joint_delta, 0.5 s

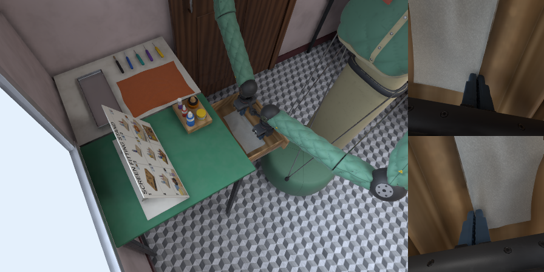R joints 53 50 -115 111 40 -56 -7, 439 -244 721, 0 0 -100, 100 1 0, 2. L joints 26 21 -81 100 28 -84 -13, 438 -73 720, 0 0 -100, -100 -1 0, 2. Torso joints 925. Base. Camera 1007 338 1880, -24 -42 -87, -87 49 0

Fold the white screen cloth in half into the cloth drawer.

R500500500499502502498518 L501499499499499496501518 B500500500
